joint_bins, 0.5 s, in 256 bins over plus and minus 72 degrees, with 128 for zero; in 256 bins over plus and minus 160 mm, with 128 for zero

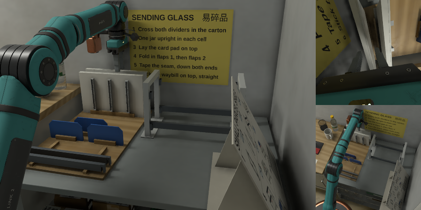R joints -24 29 55 0 94 -91, 870 354 203, 2 1 -100, -91 -42 -2, 36. Base. Camera 33 -552 509, 71 60 -36, 64 -77 -2

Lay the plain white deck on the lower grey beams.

128 127 136 128 121 128 84 128 128 128
